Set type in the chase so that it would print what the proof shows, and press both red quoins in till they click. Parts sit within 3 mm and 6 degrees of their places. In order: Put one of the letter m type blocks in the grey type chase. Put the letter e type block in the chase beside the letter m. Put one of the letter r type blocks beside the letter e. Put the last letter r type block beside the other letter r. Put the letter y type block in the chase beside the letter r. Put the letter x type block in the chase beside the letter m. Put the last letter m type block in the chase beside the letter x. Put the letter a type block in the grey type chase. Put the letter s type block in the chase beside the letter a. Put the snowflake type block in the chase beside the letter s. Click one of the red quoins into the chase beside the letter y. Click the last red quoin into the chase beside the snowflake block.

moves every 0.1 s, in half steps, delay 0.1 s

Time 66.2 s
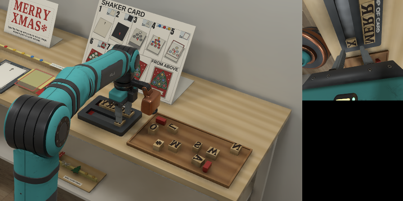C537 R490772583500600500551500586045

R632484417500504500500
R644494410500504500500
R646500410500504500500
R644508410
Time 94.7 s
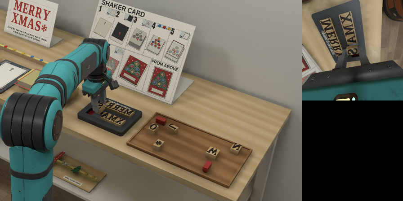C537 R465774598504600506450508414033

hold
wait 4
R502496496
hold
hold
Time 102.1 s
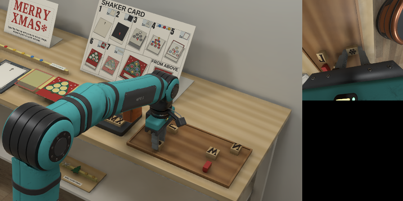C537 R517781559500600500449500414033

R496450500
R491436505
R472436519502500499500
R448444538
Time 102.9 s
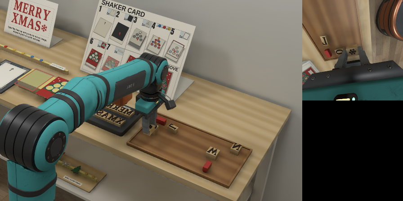C537 R507768567501600501449501414033

R346498609506500499500
R345500610506500499500
R348508609506500499500
R354518603506500499500
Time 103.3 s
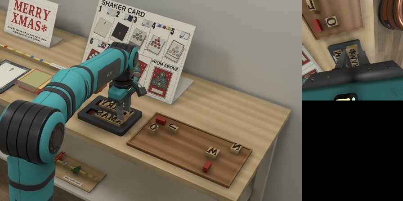C537 R482768585503600503449505414033

R375524588506500499500
R401530568
R438524544
R465516523
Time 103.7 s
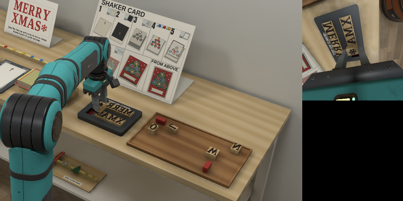C537 R464772598504600506449507414033

R485508509503500501500
hold
hold
hold
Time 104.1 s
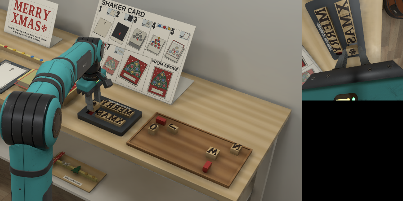C537 R461774601504600507449508414033

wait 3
R502496496
hold
hold
R501508497
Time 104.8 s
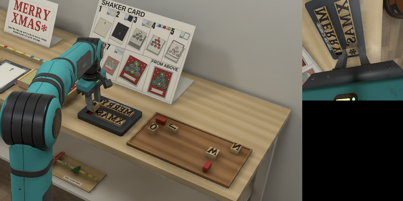C537 R461774601504600507449508414033

R501518497
R501524497
R501520497
R500514496
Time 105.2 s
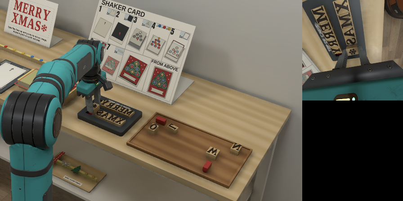C537 R461777601504600507449508414033

R500510493
R501510495495498503500
R502510496490498506500
R503512498488500507500
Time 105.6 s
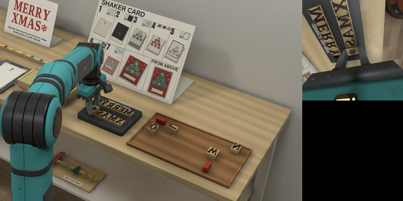C537 R461779600504600506449507414033

R503514498488500507500
R505510497
R505506497
R504502495
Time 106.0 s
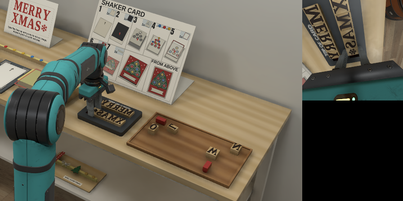C537 R461781600500600500450500414033

hold
hold
R502500496500500500514
R502500496500500500512
hold
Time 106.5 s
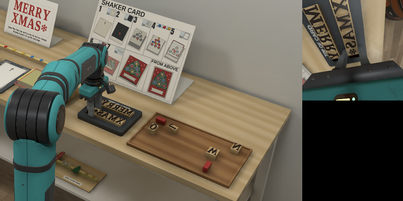C537 R462781600500600500450500414047

hold
R501490497
R501480497
R504464495
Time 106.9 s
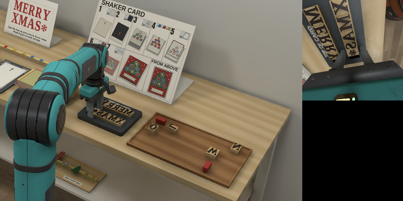C537 R462781600500600500450500414045

R509450492
R527442479
R552446463
R581456441
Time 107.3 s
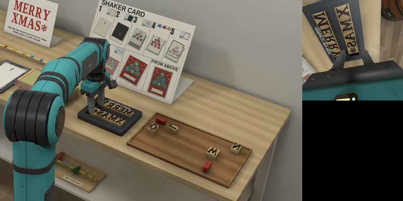C537 R465774598500600500450500414045

R611472421
R633486406
R646494397
R651496394
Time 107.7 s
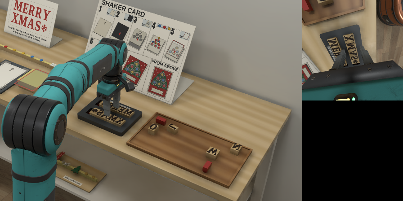C537 R483771586499600500450500414045

R652496391
R652498391
R652498391
R653498390
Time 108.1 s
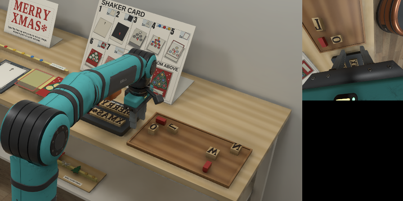C537 R502770572499600501450500414045

R654498392
R654498392
R654500392499498498500
R651504394
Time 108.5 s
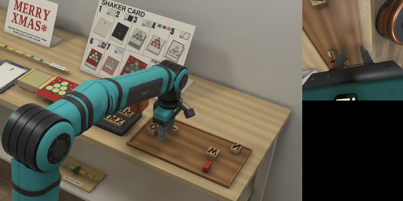C537 R528770554499600501450500414045

R645510395
R631516407
R608522422
R577520445
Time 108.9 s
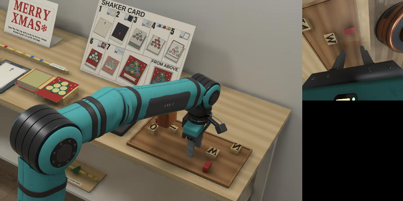C537 R547772541499600501450500413045

R547516466
hold
hold
R502500496
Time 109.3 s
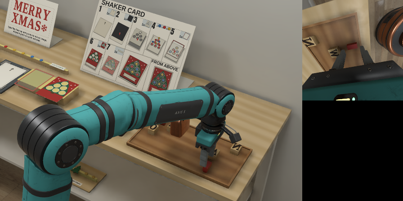C537 R555775536499600500450500413045

hold
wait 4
R496498500
hold
hold
